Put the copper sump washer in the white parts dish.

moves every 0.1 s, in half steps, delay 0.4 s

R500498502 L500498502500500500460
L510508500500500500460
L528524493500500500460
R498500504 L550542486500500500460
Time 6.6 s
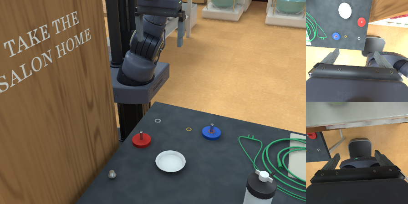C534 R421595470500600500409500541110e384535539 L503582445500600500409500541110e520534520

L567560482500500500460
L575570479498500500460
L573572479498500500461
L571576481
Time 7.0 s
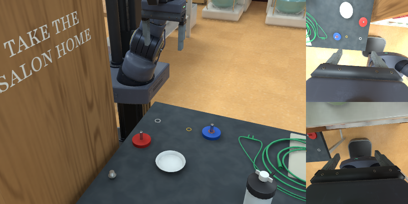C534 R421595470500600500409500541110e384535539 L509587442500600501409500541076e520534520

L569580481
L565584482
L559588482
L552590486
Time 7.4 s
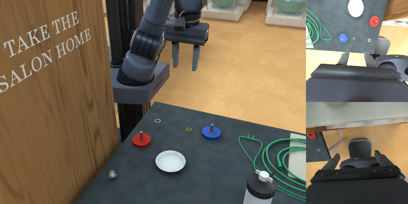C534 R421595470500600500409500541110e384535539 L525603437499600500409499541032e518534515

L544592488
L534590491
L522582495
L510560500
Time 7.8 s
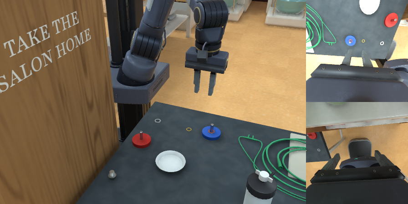C534 R421595470500600500409500541110e384535539 L538623433499600501409499541031e517536503

L504544502
L502524500
L500508502
hold
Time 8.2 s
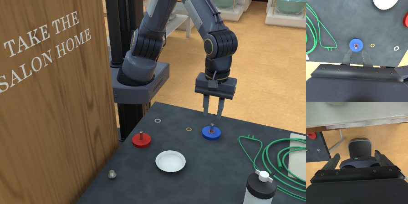C534 R421595470500600500409500541110e384535539 L543639431500600501409499541031e518539494

hold
hold
hold
hold
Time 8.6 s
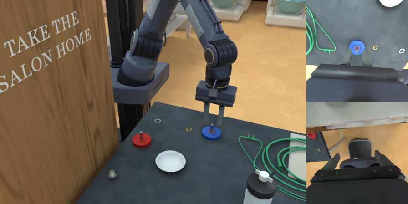C534 R421595470500600500409500541110e384535539 L543644431500600500409500541031e518541491

L498496504
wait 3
L498500502
L498504502
L500508502
L500508502
L500508500
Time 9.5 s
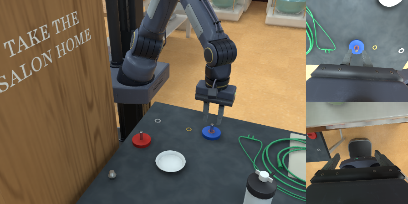C534 R421595470500600500409500541110e384535539 L543644431500600500409500541031e518541491

L498508500
L498508500
L498508502
L500508502
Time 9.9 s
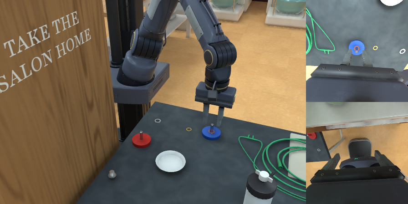C534 R421595470500600500409500541110e384535539 L543646431500600500409500541031e518541490

L500508502
L500508502
L498508504
L498508504
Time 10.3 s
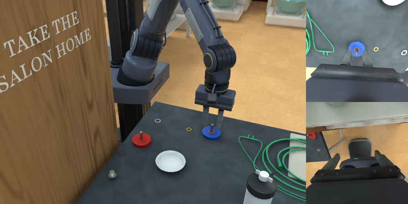C534 R421595470500600500409500541110e384535539 L543648431500600500409500541031e518542489

L500508502
L500508502
L500508502
L498508502
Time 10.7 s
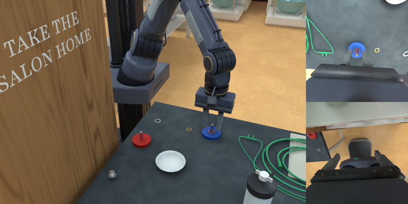C534 R421595470500600500409500541110e384535539 L543650431500600500409500541031e518543488

L498506502
L498506502
L500506502
L500498502
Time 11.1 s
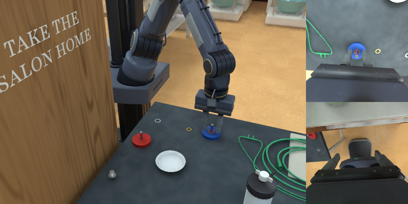C534 R421595470500600500409500541110e384535539 L543652431500600500409500541031e519544486

hold
hold
hold
hold
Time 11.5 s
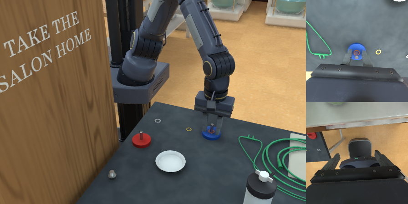C534 R421595470500600500409500541110e384535539 L543653431500600500409500541031e519544486

hold
L498498502500500500484
hold
hold
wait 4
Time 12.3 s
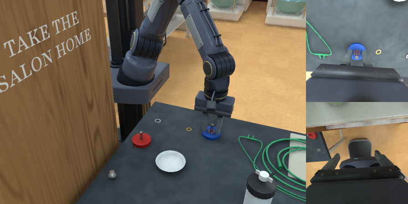C534 R421595470500600500409500541110e384535539 L543653431500600500409500541031e519544486

hold
L500488504
L500478504
L498466502
L498458502
L500452502
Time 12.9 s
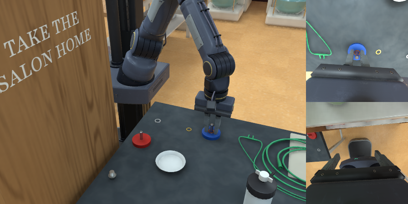C534 R421595470500600500409500541110e384535539 L543653431500600500409500541019e519544486

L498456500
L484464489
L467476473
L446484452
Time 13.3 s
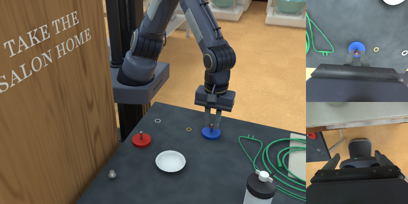C534 R421595470500600500409500541110e384535539 L543646431500600500409500541019e518541491

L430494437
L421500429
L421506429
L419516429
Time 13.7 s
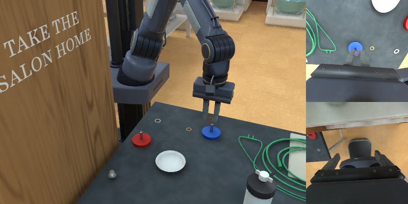C534 R421595470500600500409500541110e384535539 L539639427500600500409500541019e516541490

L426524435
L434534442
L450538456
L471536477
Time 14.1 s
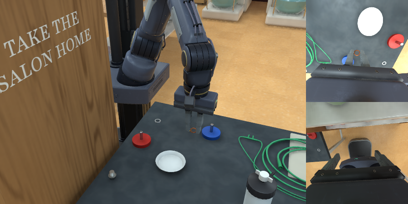C534 R421595470500600500409500541110e384535539 L522640411500600501409500541019e511546479

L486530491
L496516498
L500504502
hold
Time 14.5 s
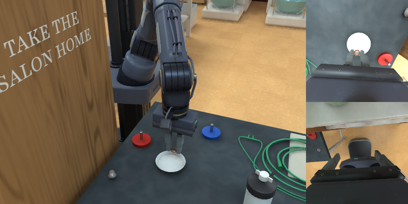C534 R421595470500600500409500541110e384535539 L509648400500600501409500541019e506552469

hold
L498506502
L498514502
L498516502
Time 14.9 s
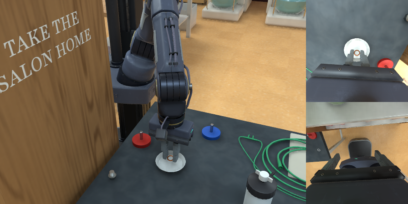C534 R421595470500600500409500541110e384535539 L508651399500600500409500541019e506553468

L500512502
L500506502
L498502502
L498500502
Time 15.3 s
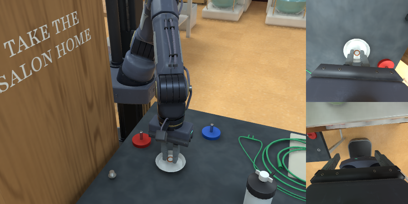C534 R421595470500600500409500541110e384535539 L508653399500600500409500541019e505554466

hold
hold
hold
L500498502500500500512
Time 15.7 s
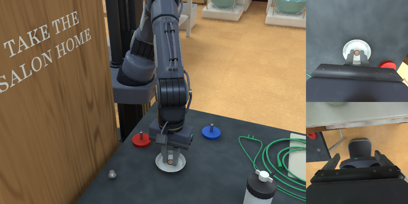C534 R421595470500600500409500541110e384535539 L508655399500600500409500541019e505555466

hold
hold
hold
hold
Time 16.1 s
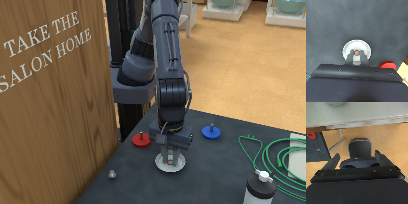C534 R421595470500600500409500541110e384535539 L508655399500600500409500541019e505555466

hold
L498486502
L498466502
L500440502
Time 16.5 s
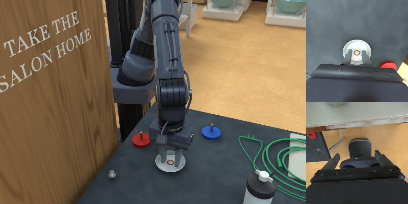C534 R421595470500600500409500541110e384535539 L508655399500600500409500541031e505555466

L500418504
L500414504
L498430502
L498458502
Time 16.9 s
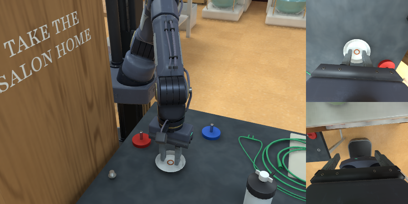C534 R421595470500600500409500541110e384535539 L508651399500600500409500541031e506552468

hold
L500494502
hold
hold
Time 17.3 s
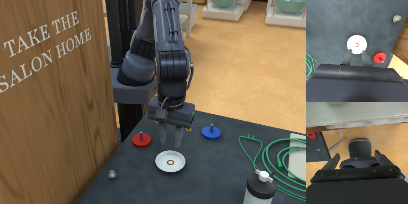C534 R421595470500600500409500541110e384535539 L508635399500600500409500541031e506548473

hold
hold
hold
hold
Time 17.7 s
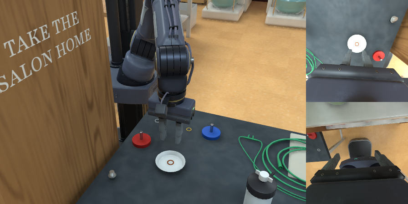C534 R421595470500600500409500541110e384535539 L509634399500600500409500541031e506548473

hold
hold
hold
hold
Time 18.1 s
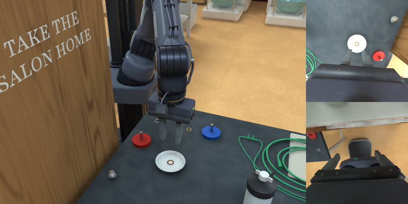C534 R421595470500600500409500541110e384535539 L509634399500600500409500541031e506548473

hold
hold
hold
hold
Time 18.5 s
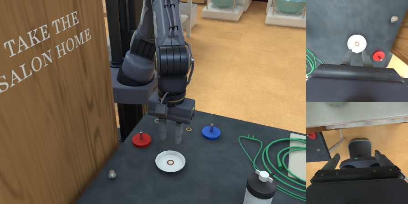C534 R421595470500600500409500541110e384535539 L509634399500600500409500541031e506548473

done
